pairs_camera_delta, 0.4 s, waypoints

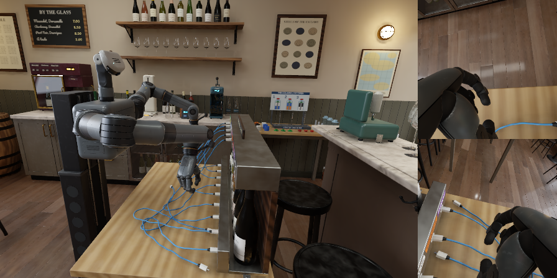R -58 202 898, 23 89 39, -45 45 -77, 11, tips 17 27 107, 26 65 109, 6 44 75, -13 40 67. L -72 20 1542, 30 92 -26, 37 -36 -85, 11, tips 17 -27 108, 26 -66 109, 6 -44 75, -13 -40 67. Base. Camera 636, 2 -96 -28

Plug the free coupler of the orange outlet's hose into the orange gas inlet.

R: position x=+40 y=+127 z=+15 rotation rx=-7.8 ry=-1.2 rz=+0.3 grip=-1 thumb thumb_x=+0 thumb_y=+0 thumb_z=+0 index index_x=+0 index_y=+0 index_z=+0 middle middle_x=+0 middle_y=-1 middle_z=+0 ring ring_x=+0 ring_y=+0 ring_z=+0 | L: position x=+0 y=+0 z=+0 index index_x=+0 index_y=+0 index_z=+0 middle middle_x=+0 middle_y=+0 middle_z=+0 ring ring_x=+0 ring_y=+0 ring_z=+0 | base forward=+0 left=+0 turn_left=+0.0
